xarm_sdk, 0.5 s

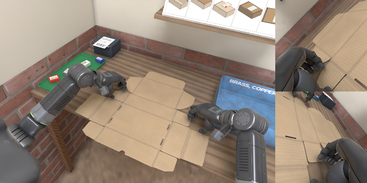R 654 -232 22, 15 19 -97, 59 77 24, 46, tips 15 16 124, 21 77 125, 4 78 125, -12 78 122, -28 80 109. L 688 124 24, 23 -10 -97, -88 40 -25, 44, tips 14 -19 124, 21 -77 125, 4 -78 125, -12 -78 122, -27 -80 109. Base. Camera 124 -168 614, 69 24 -68, 37 -93 4
right.set_servo_cartesian([653.9, -231.9, 22.0, 165.9, 0.4, 142.5])
right.set_gripper_position(408)
right.move_thumb(14.6, 16.2, 124.0)
right.move_index(20.9, 77.1, 125.3)
right.move_middle(4.1, 77.5, 125.3)
right.move_ring(-12.4, 77.9, 121.7)
right.move_little(-27.5, 80.0, 109.3)
left.set_servo_cartesian([688.1, 124.1, 24.5, -165.7, 0.1, -114.1])
left.set_gripper_position(387)
left.move_thumb(13.8, -18.7, 124.2)
left.move_index(21.0, -77.1, 125.3)
left.move_middle(4.1, -77.5, 125.3)
left.move_ring(-12.4, -78.1, 121.6)
left.move_little(-27.5, -79.8, 109.4)
base.move(0.0, 0.0, 0.0)

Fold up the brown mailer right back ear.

right.set_servo_cartesian([647.0, -237.0, 58.4, 166.4, 0.0, 145.5])
right.set_gripper_position(415)
right.move_thumb(14.9, 15.4, 124.1)
right.move_index(21.0, 76.4, 125.1)
right.move_middle(4.1, 76.8, 125.3)
right.move_ring(-12.4, 77.8, 121.7)
right.move_little(-27.4, 80.6, 109.3)
left.set_servo_cartesian([677.4, 109.4, 59.8, -166.5, 0.6, -118.1])
left.set_gripper_position(498)
left.move_thumb(16.1, -8.1, 124.4)
left.move_index(21.0, -82.6, 125.3)
left.move_middle(4.1, -82.5, 125.3)
left.move_ring(-12.4, -83.1, 121.6)
left.move_little(-27.5, -84.8, 109.4)
base.move(-0.2, 0.1, 0.0)
